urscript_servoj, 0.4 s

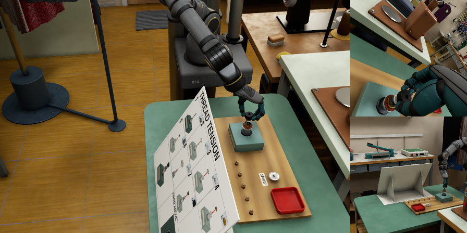R joints 56 43 70 99 -11 43 -55, 512 69 126, 1 0 -100, 47 88 1, 18, tips 13 22 104, 20 52 105, 5 53 105. Torso joints 491. Base. Camera 1277 -230 840, -74 7 -67, 11 99 -2
servoj([0.9799, 0.7516, 1.2208, 1.7224, -0.1934, 0.7547, -0.9665])
rq_move(198)
set_thumb([0.013, 0.022, 0.104])
set_index([0.020, 0.052, 0.105])
set_middle([0.005, 0.053, 0.105])
set_torso([0.491])
set_base([0.000, 0.000, 0.0000])

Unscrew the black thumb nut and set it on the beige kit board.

servoj([0.9763, 0.6425, 1.1916, 1.7693, -0.1584, 0.6629, -0.8047])
rq_move(247)
set_thumb([0.013, 0.033, 0.101])
set_index([0.019, 0.047, 0.103])
set_middle([0.005, 0.047, 0.103])
set_base([0.000, 0.000, 0.0001])
